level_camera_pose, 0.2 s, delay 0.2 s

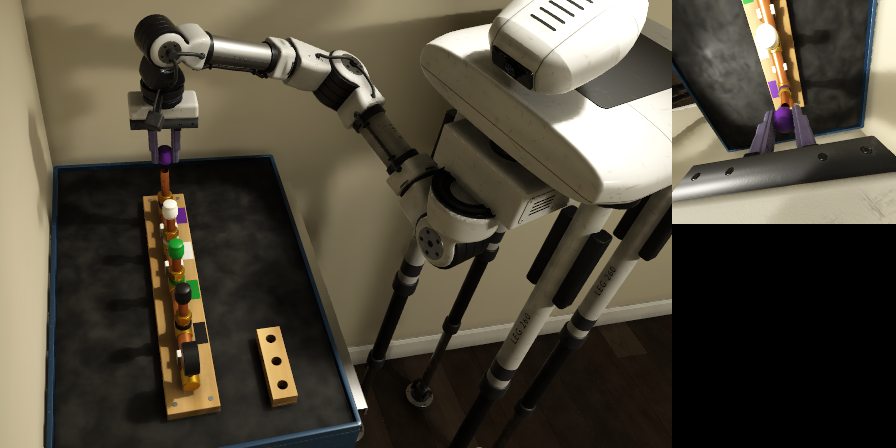R -192 750 917, 0 100 -1, -96 0 -27, 24. Base. Camera 923, 11 69 72, 99 -15 0
R452688479500600499404500473024 B500500500

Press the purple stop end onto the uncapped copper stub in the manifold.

R452689479500600500404500473000
